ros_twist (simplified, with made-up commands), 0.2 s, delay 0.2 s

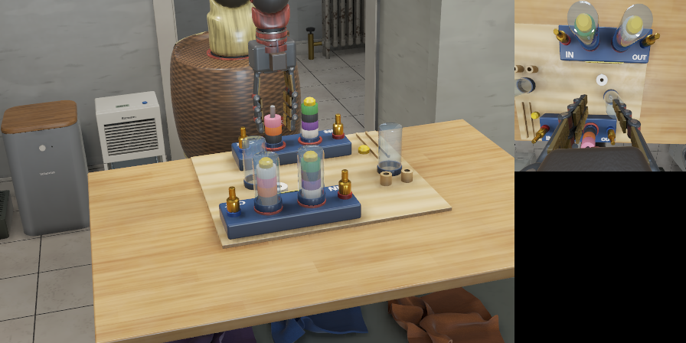R 562 -321 170, -1 -1 -100, -36 -93 1, 52. Base. Camera 1724 -1244 769, -72 54 -44, 62 78 -6

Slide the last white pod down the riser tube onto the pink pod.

twist: {linear: {x: 0.031, y: -0.019, z: -0.178}, angular: {x: 0.00, y: 0.00, z: 0.00}}
gripper: {position: 0.053}
cmd_vel: {linear: {x: 0.000, y: 0.000}, angular: {z: 0.00}}
